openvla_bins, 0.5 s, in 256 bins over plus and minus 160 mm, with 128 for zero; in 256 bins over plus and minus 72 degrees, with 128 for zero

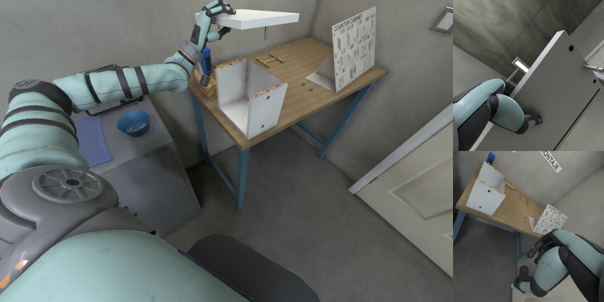R 402 -44 247, 3 61 79, 6 -79 60, 9, tips 14 24 90, 15 55 91, 5 37 62. L 11 -335 447, 85 -45 28, 6 59 80, 10, tips 14 -28 104, 18 -51 105, 3 -49 104. Base. Head 29 50. Camera 563, -3 -61 -80

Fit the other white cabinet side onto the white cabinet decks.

128 128 128 128 128 128 29 128 128 128 128 128 128 128 128 128 141 123 158 129 128 127 0 127 128 128 128 128 128 128 128 128 128 128 128 128 128
